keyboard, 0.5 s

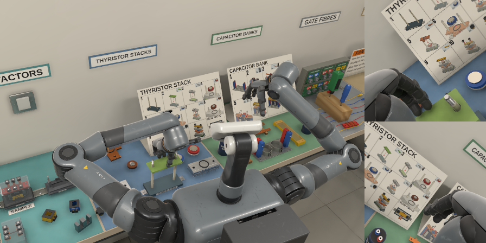R 344 806 1151, 0 100 0, -39 0 92, 96, tips 17 -13 122, 29 106 123, 6 107 125, -18 107 121. L 4 977 992, 2 100 0, 49 0 -87, 38, tips 16 -20 123, 26 -73 124, 6 -76 124, -14 -43 56. Base. Camera 1126, 4 62 78, 100 -7 0

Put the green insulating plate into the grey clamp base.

L> f85 w1 x15
